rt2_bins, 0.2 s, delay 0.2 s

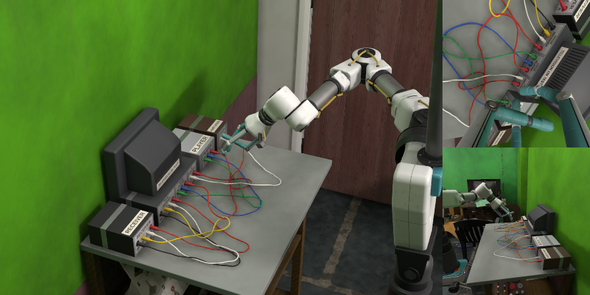R 646 -174 184, 61 0 -79, 79 0 61, 41, tips 0 53 154, 12 6 199, -12 7 199. Base. Camera -83 1517 1454, 34 -76 -56, -92 -40 -1

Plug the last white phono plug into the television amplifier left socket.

0 125 128 130 128 128 128 196 128 128 128 128 128 128 128 128 128 128 128 128
